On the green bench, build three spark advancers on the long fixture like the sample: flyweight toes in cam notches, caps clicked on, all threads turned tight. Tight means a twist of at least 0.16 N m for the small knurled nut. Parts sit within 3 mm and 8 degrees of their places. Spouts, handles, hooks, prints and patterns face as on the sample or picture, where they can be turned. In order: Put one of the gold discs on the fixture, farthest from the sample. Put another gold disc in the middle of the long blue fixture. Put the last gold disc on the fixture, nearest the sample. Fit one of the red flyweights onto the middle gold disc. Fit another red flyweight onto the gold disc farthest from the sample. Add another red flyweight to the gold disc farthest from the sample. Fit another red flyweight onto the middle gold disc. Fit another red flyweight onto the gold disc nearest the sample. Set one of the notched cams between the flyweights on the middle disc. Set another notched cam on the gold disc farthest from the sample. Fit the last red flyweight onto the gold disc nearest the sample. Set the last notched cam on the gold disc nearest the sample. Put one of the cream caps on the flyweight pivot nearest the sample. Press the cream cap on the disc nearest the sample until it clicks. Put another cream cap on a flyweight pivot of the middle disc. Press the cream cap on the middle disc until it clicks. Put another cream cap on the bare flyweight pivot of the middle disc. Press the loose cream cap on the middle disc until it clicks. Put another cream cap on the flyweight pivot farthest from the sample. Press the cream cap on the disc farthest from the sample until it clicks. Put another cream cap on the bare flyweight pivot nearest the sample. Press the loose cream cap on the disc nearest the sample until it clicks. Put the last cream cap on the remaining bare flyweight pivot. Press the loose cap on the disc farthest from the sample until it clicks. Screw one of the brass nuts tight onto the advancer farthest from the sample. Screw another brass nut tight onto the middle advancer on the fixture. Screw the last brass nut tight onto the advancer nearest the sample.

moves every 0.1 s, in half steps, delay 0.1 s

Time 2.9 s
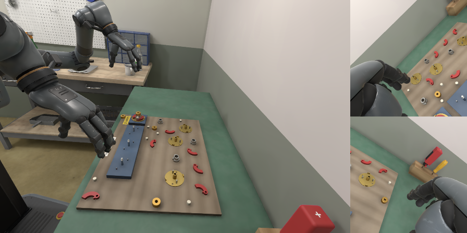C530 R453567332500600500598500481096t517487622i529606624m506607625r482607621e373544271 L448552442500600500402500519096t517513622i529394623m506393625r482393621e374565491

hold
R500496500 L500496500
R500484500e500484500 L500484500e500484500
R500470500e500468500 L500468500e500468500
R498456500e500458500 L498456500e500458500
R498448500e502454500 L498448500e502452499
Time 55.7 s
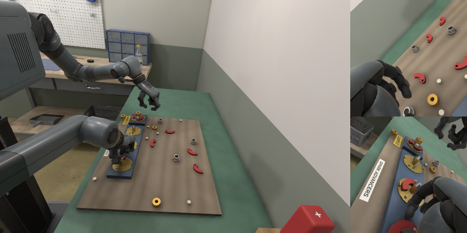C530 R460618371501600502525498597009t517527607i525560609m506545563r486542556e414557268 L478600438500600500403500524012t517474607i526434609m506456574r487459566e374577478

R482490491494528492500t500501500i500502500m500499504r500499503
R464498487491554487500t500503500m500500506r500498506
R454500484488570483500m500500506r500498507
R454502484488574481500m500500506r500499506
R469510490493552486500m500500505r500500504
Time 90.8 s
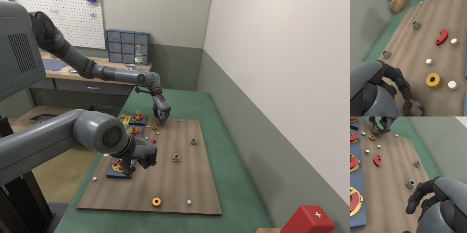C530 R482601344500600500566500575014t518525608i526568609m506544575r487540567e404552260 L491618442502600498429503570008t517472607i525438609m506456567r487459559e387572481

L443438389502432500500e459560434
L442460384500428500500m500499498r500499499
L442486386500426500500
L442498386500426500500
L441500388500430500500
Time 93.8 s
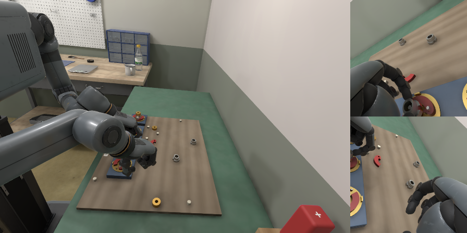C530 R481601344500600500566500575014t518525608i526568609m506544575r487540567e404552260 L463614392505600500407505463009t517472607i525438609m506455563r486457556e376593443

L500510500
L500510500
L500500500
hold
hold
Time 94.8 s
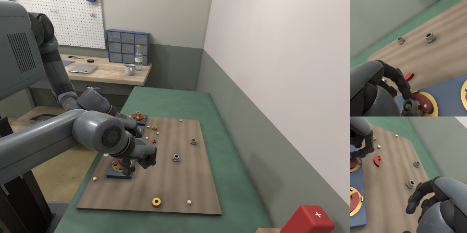C530 R481601344500600500566500575014t518525608i526568609m506544575r487540567e404552260 L463616392505600500407505463009t517472607i525438609m506455563r486457556e375593444

hold
hold
hold
L500502502
L500504502
L500506502
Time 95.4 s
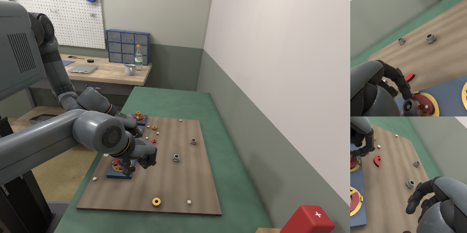C530 R481601344500600500566500575014t518525608i526568609m506544575r487540567e404552260 L463615392505600500407505463009t517472607i525438609m506455563r486457556e375593444

L500510500
L500510500
L500508500
L500506500
hold
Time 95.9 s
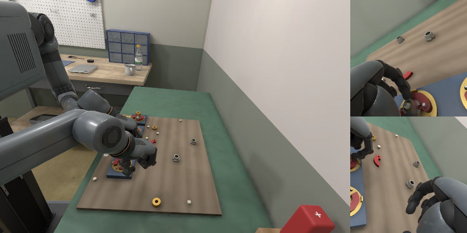C530 R481601344500600500566500575014t518525608i526568609m506544575r487540567e404552260 L464617392505600500407505463009t517472607i525438609m506455563r486457556e375593444

hold
R501500482 Lt501496499i499506497
R502500459 Lt501499500i500502499
R504500425 Lt500501500i500499500
R507498399 L500498500t500501500i500499500
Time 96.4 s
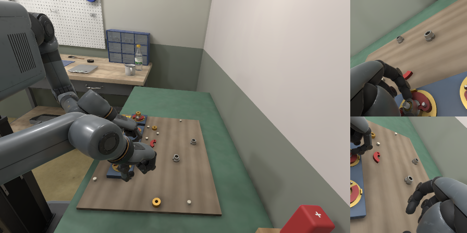C530 R482601338500600501566500575014t518525608i526568609m506544575r487540567e402550258 L464618392505600500407505463009t517472608i525437609m506455563r486457556e375593444

R506500394 L500492500t500502500i500498500
R505500404 L500482500t500503500i500498500
R503500437 L506468500500504500500t500506501i501493500m500500502r500501502
R503500470 L519460497500514500500t500506501i501492500m500500506r500501505
R502500490 L549470492500534500500t500503500i500494500m500502507r500501505
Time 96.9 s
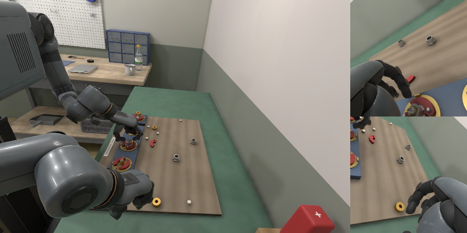C530 R483601314500600501566499575014t518525608i526568609m506544575r487540567e393536250 L464612392505600500406505466018t517478608i526432609m506455564r487458557e376593443

L582486486502552500500m500501507r500501506
L606498479501568502500m500500505r500501505e590474535
L620502474500580502500m500499504r500501504e606460539
L624504473500584502500
L622508475500582500500r500500501
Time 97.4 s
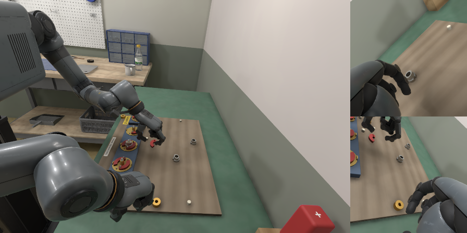C530 R483601314500600500566500575014t518525608i526568609m506544575r487540567e393535250 L490610385503600499403503525021t517479608i526428609m506456574r487460566e396587449

L611520478498574500500r500500501
L593530482498562500500
L561528488499540498500
L531518493499520498500
L511510499
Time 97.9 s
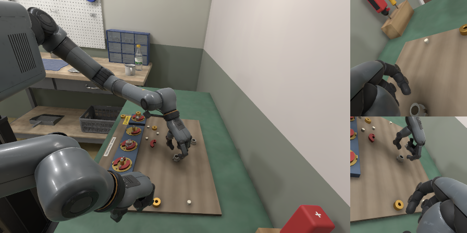C530 R483601314500600500566500575014t518525608i526568609m506544575r487540567e393535250 L513616379501600498431502572021t517479608i526428609m506456574r487460567e422572448

hold
hold
hold
L500512500t500497500i500503500
L500522500t500495500i499505500
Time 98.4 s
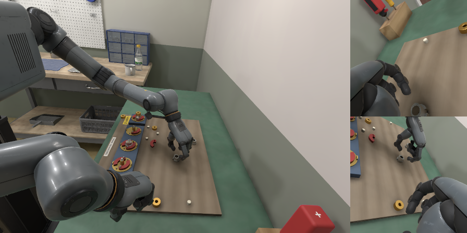C530 R483601314500600501566500575014t518525608i526568609m506544575r487540567e393535250 L514617379502600498432503573021t517479608i526428609m506456574r487460567e423571447

L500522500i499505500
L500518500i499505500
L500514502i499505500
L500508500t500499500i499505500
Lt500498500i499505500
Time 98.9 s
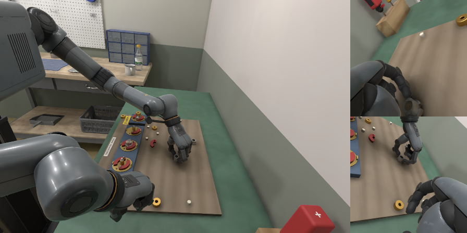C530 R483601314500600501566500575014t518525608i526568609m506544575r487540567e393535250 L514622379502600498432503573012t517474608i526436609m506456574r487460567e422572446

Lt500499500i500501500
Lt501498499i500502499r500500499
Lt501496498i500504497m500500497r500500497
Lt501494497i500506496
Lm500500497r500500497
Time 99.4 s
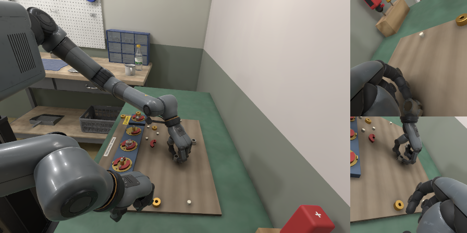C530 R483601314500600501566500575014t518525608i526568609m506544575r487540567e393535250 L514622379502600498432503573009t517473607i525438609m506456573r487460565e422572446

L498498500t501494498i500507497m500500497r500500497
L492490498500496500500m500500497r500500497
L479480495500486500500m500500497r500500497
L446468486500464500500m500500497r500500497
L413458476500442500500
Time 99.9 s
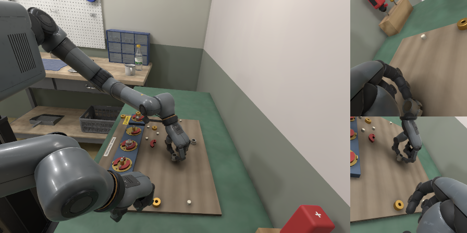C530 R483601314500600501566500575014t518525608i526568609m506544575r487540567e393535250 L511619378502600498426503567009t517472607i525438609m506456568r487460560e420574447

L385444465502426500500i499508497m500500497r500499498
L370438459502414500500
L366458458500408500500e450534454
L370486459500410500500m500499498r500499499e473516460
L394500469502426500500e478514449
